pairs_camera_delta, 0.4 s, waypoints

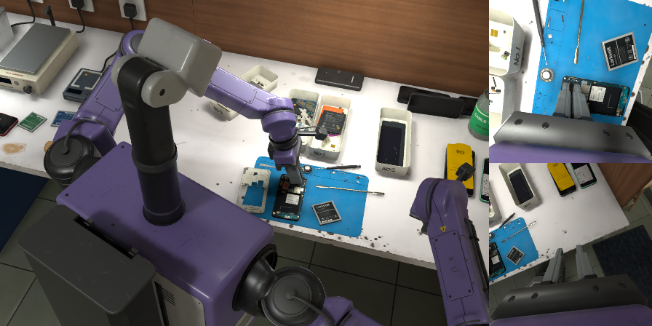R 392 118 1211, 25 25 93, 86 38 -33, 24. L 130 34 1491, 26 69 68, -22 73 -65, 8. Base. Camera 1165, 0 -66 -75

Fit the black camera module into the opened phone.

R: position x=+0 y=+0 z=+0 | L: position x=+0 y=+1 z=+3 grip=-1 | base forward=+0 left=+0 turn_left=+0.0
